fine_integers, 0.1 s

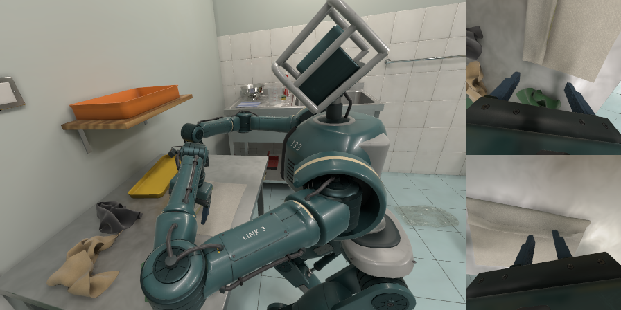R 478 -34 891, 6 -3 -100, 41 -91 5, 36. L 429 155 906, 28 0 -96, -96 1 -28, 90. Base. Camera 121 606 1330, 28 -86 -42, -96 -26 -10
47758,-3396,89084,30314,6479,896,3601,42949,15530,90600,-20593,20803,-2967,8970,0,0,0

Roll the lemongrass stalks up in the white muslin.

48459,-2676,89087,31080,4672,357,3601,43124,16220,90708,-20732,20947,-2694,8970,6,8,1
